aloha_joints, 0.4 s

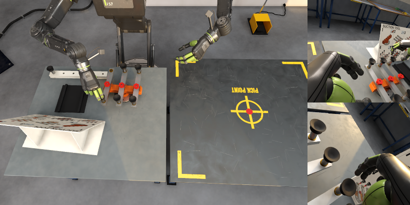R joints 67 32 -68 97 49 -69 31, 563 -75 175, 6 -5 -100, 87 49 3, 56, tips 15 11 124, 23 82 126, 6 83 126, -10 40 66, -22 39 59. L joints 67 94 -73 102 151 -51 -9, 406 336 293, -13 -81 -57, -99 16 0, 44, tips 15 -17 124, 24 -76 125, 7 -76 125, -10 -40 66, -21 -39 60. Torso joints 412. Base. Camera 1013 252 965, -45 -4 -89, -4 100 -3
[1.168, 1.648, -1.282, 1.779, 2.629, -0.886, -0.149, 0.46, 0.015, -0.017, 0.124, 0.024, -0.076, 0.125, 0.007, -0.076, 0.125, -0.010, -0.040, 0.066, -0.021, -0.039, 0.060, 1.169, 0.554, -1.186, 1.685, 0.847, -1.204, 0.538, 0.59, 0.015, 0.011, 0.124, 0.023, 0.082, 0.126, 0.006, 0.083, 0.126, -0.010, 0.040, 0.066, -0.022, 0.039, 0.059, 0.412, 0.000, 0.000, 0.000]

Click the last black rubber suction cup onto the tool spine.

[1.168, 1.648, -1.282, 1.780, 2.627, -0.885, -0.147, 0.46, 0.015, -0.018, 0.124, 0.024, -0.076, 0.125, 0.007, -0.077, 0.125, -0.010, -0.040, 0.066, -0.021, -0.039, 0.060, 1.260, 0.725, -1.157, 1.958, 0.930, -1.430, 0.504, 0.57, 0.015, 0.012, 0.124, 0.024, 0.082, 0.126, 0.006, 0.082, 0.126, -0.010, 0.040, 0.066, -0.021, 0.039, 0.059, 0.412, 0.000, 0.000, 0.000]
